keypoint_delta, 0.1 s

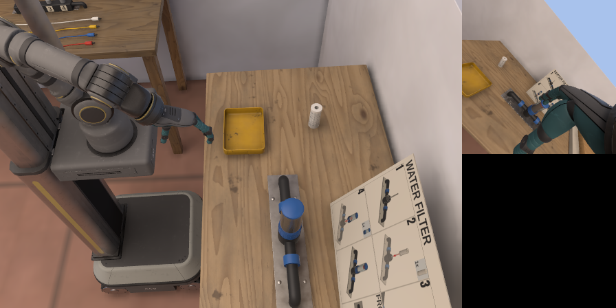R -142 699 511, 0 100 0, 100 0 4, 81, tips 13 -10 103, 18 89 104, 3 90 105. Base. Camera 1053, -5 83 55, 100 6 0

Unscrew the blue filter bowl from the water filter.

R500500501499499500499499500 B512483499
